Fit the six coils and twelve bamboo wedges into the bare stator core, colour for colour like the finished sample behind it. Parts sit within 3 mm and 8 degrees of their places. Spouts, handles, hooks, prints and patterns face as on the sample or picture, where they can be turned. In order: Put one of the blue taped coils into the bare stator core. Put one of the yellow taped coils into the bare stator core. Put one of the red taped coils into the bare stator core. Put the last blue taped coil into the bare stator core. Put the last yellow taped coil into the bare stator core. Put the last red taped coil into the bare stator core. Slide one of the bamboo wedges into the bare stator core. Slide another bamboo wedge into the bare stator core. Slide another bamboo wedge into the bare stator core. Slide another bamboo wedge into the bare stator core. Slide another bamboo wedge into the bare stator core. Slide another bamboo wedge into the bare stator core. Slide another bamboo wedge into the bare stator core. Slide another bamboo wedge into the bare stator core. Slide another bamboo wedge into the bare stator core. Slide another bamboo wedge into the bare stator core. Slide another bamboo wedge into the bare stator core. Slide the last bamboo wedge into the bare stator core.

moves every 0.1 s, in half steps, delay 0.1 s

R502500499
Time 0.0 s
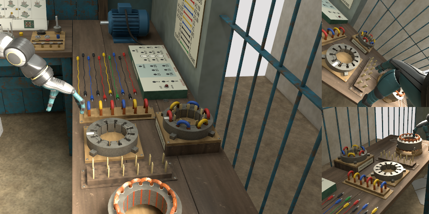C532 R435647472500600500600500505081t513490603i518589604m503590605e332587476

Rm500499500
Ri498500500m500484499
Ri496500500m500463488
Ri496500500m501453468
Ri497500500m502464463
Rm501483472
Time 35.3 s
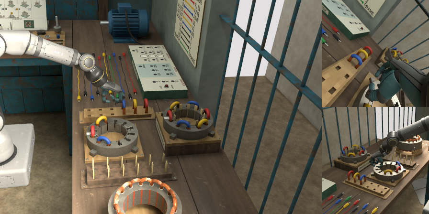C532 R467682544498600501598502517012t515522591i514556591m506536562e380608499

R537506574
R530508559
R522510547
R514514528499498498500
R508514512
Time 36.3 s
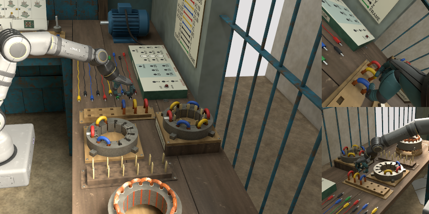C532 R474686559500600499598500519012t515522591i514556591m506536562e389613508

hold
R500514497
R500530497t500503500i500497500
R500540497t500505500i501495500
R502538499
R502526499i501495500
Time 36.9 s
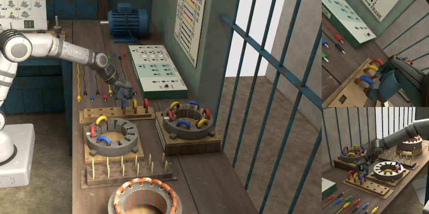C532 R474691559500600500598500519006t515526591i515552592m506536562e390614509

R502516499t500502500i500495500
Ri500495500
Rt500498500i500499500
Rt500500499i500499499m500500499
R499500498t501504498i501497498m500500497
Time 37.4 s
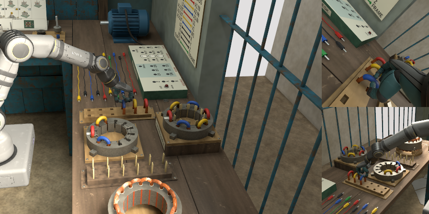C532 R474693559500600500598500519004t515526591i515549592m506536562e391614509

R499486498t501505497i501496497
R500470497m500500497
R502448499502490499500t500506498i501494498m500500497
R502436496500478500500
R501426492500466500500m500500497
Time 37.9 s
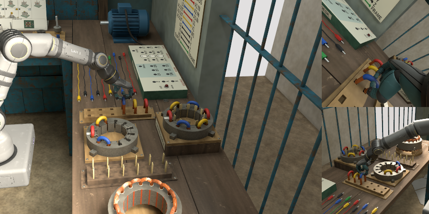C532 R474686559500600500597500524003t515527590i516548592m506536557e389613507

R501426486500460500500i501494497
R501430473500456500500
R500436463500454500500m500500498
R501448449501454502500
R500462439501454502500
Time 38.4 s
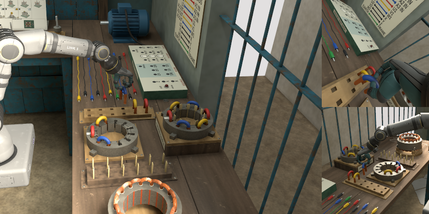C532 R474673554500600500587500550003t515527590i516548592m506536555e387610500

R501476431500454500500m500501499
R499488429500452500500
R500496426500452500500
R500502426500452500500
R499514429500454500500
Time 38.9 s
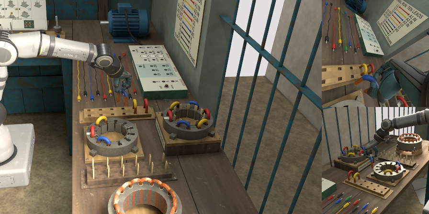C532 R474669538500600500562500579003t515527590i516548592m506537553e387609491

R499526438500454500500
R500536455500456500500
R502538472500460500500
R501534489500472500500
R500524494
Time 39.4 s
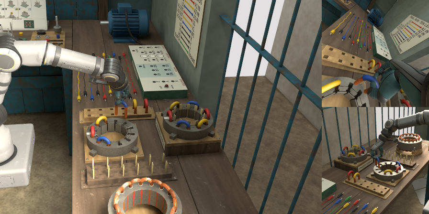C532 R474676529500600500535500594003t515527590i516548592m506537553e393612487

R499514498
hold
R500500500
hold
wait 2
R500506500501504502500
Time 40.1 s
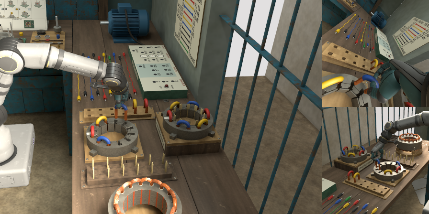C532 R474678529500600500533500594003t515527590i516548592m506537553e394612487

R500512500505508503500
R500514500505508503500
R500514500504506502500
R500514500
R500514500
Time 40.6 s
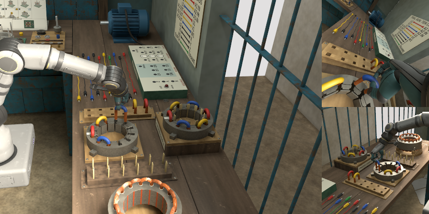C532 R473680529499600503537498593003t515527590i516548592m506537553e394612486

R500514500
R500512500
hold
hold
hold
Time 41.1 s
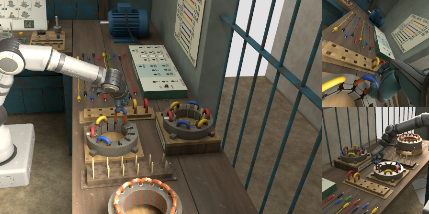C532 R473683529499600503537498593003t514527590i516548592m506537553e394613486

R502506499t502507498i501492496
R502508499t502511495i501489493
R502516499i502489493
R500522497t502512495i501488493m500501499
R499530498
R499538498
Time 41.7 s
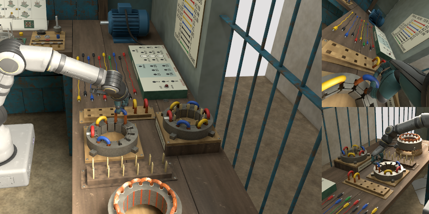C532 R473685529499600503537498593003t515528590i515547591m506538553e395613486

R502540499
R502538499
R502532499
R502524499
R502516499
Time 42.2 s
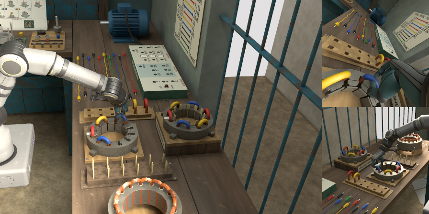C532 R473691529499600503537498593003t515528590i515547591m506538553e397614485

hold
hold
R502504499t501508497i502491495
R502500499t500503499i500497498
Rt500499500i500501500
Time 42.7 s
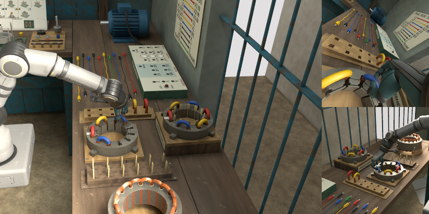C532 R473692529499600503537498593003t515528590i516547591m506538553e397615485

R502498499t500499500
R502486499t500498500i500502500
R501470502500502500500t500497500i500502500
R505456509500512500500t499494501i499507500m500499501
R507452520500524500500t499496500m500499505
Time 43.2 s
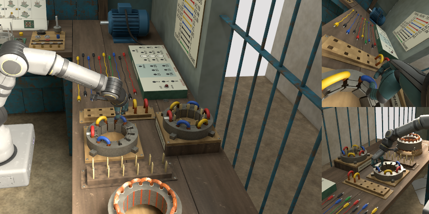C532 R474688529499600503539498592009t515523590i515551591m506538553e396614486

R514462535500536500500t499499500m500498506
R518474548498542501500t500501500m500499506
R522486555497546500500i500501500m500500505
R524492558499546498500
R524496558499548498500m500500503
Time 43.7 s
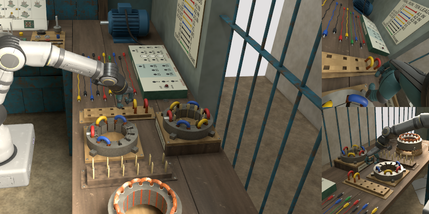C532 R477682539499600502565499576012t515522590i514556592m506537561e393612492

R524498558500548500500
R523500560500548500500
R523500560499548498500
R523500560499548498500
R524502558499548498500
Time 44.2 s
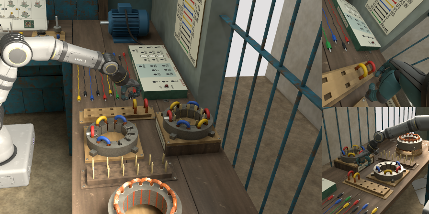C532 R482682552500600501587500549012t515522590i514556592m506536563e394614503

R522506553500548500500
R518512545500546500500
R512514529500536500500
R507514515499524498500
R503510503499514498500
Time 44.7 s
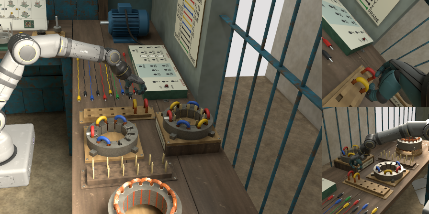C532 R486685561500600500598500521012t515522590i514556592m506536563e395618514

R500504500500506500500
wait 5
R500500497
hold
hold
R499516498
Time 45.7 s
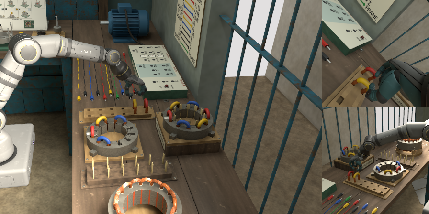C532 R486685561500600500598500519012t515522590i514556592m506536563e395619515

R499530498t500503500i500497500
R499540498t500505500i500495500
R502538499
R502528499i501495500
R502516499i501495500
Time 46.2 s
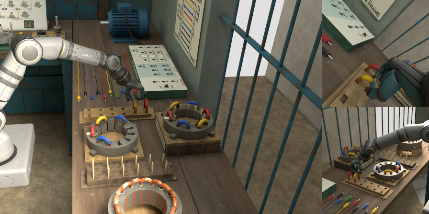C532 R486693561500600500598500519005t515527590i515551592m506536563e396620516

Rt500501500i501495500
Rt500498500i500499500
Rt500501499i500498499m500500499
R499498498t500504498i500497497m500500497
R499486498t501505497i501496497
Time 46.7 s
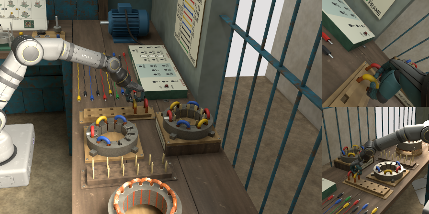C532 R486693561500600500598500519003t514527590i515548591m506536562e396620516

R499468498t501504498m500500497
R500444497500508500500t501506498i501494498m500500497
R502426493500516500500
R499406480500526500500m500500497
R497398460500532500500i501494497
